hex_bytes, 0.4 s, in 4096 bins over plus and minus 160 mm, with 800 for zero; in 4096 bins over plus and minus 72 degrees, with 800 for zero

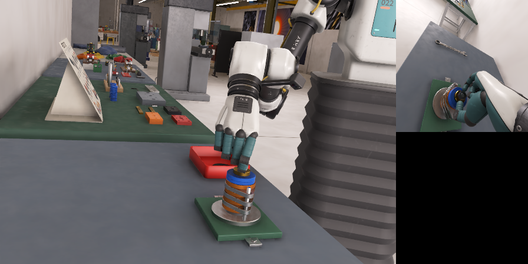R 106 232 656, 0 100 0, -13 0 -99, 15, tips 18 26 106, 18 67 108, 6 43 74, -10 41 66, -22 39 59. Base. Camera 333, 3 25 97, 99 -11 0

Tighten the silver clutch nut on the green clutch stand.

80781E8028027FA2ECD8E800800800800800800800800800800800800800800800800800800
